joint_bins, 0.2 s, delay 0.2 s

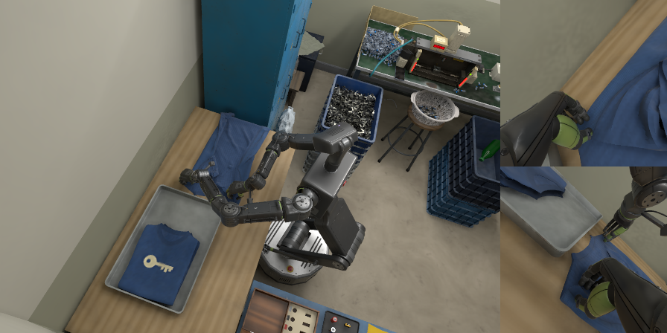R joints 69 -13 -93 87 33 -84 80, 385 218 817, 0 0 -100, 93 37 0, 18, tips 15 32 123, 21 65 124, 4 65 124, -13 62 122, -28 64 109. L joints 84 43 -101 72 67 -41 38, 646 280 818, 1 0 -100, -100 7 -1, 13, tips 16 -33 124, 21 -60 125, 4 -62 125, -13 -56 121, -28 -59 110. Torso joints 367. Base. Camera -22 970 2490, 23 -49 -84, -83 -54 9

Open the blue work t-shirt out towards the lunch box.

128 128 128 128 128 128 128 56 128 128 128 128 128 128 128 128 128 128 128 128 128 128 128 130 129 129 130 129 126 128 33 128 128 128 128 128 128 128 128 128 128 128 128 128 128 128 128 128 128 128
